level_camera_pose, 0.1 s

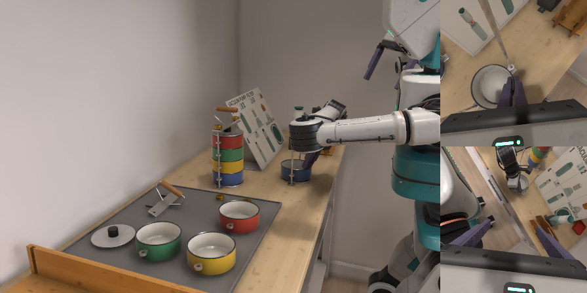R 588 177 1336, -39 92 -5, -46 -15 88, 128. L 316 478 1273, -20 89 42, 90 1 43, 6. Base. Camera 1376, -1 30 95, 100 2 0
R647544584461592495454485588128 L579619568480589542590501543006 B500500500

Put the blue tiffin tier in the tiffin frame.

L579620568480589542590500543028
